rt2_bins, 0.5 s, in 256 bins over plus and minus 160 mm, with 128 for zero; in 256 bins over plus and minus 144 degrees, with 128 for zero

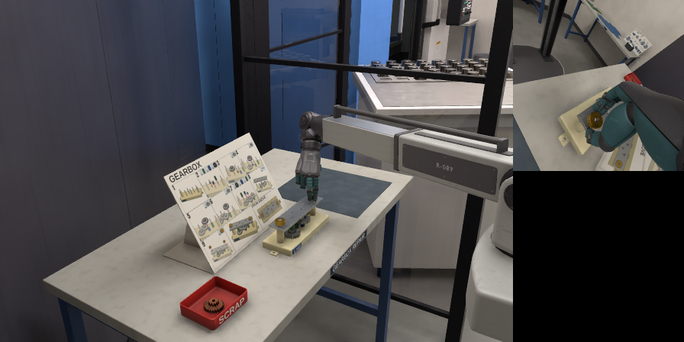R 685 -237 101, 1 1 -100, -41 91 0, 37, tips 15 22 122, 24 73 123, 7 73 123, -8 31 79, -18 32 70. Base. Camera 22 999 778, 54 -75 -39, -82 -57 -3

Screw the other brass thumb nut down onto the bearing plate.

0 128 128 128 128 128 127 197 128 134 128 128 118 127 128 122 128 128 128 128 128 128 128 128 128 128
